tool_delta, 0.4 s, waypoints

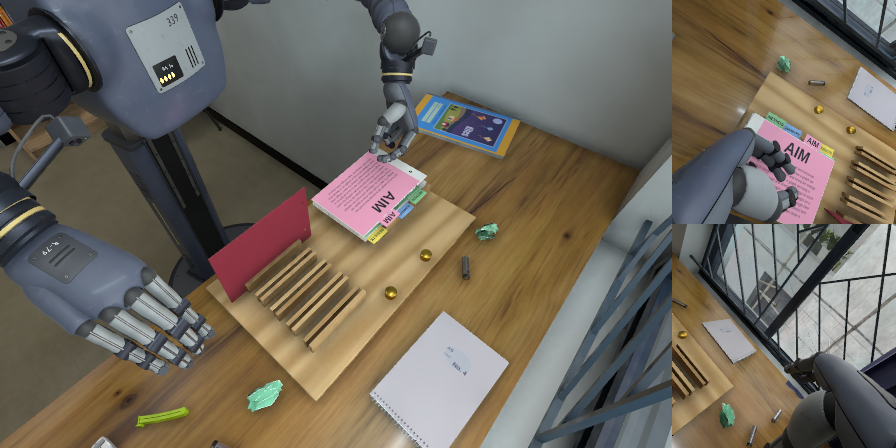R -198 365 166, 16 98 -8, 89 -18 -42, 96, tips 15 -12 123, 21 106 124, 4 106 125, -13 107 122, -28 104 102. L 76 484 567, -60 52 -61, -71 -70 9, 13, tips 15 -33 124, 24 -61 125, 6 -61 126, -10 -41 65, -21 -40 59. Camera 630, -2 78 62, 100 3 0

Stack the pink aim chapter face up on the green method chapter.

R500500500 L481446451509480448501t500500500i500500500m500500499r500500500l500500500
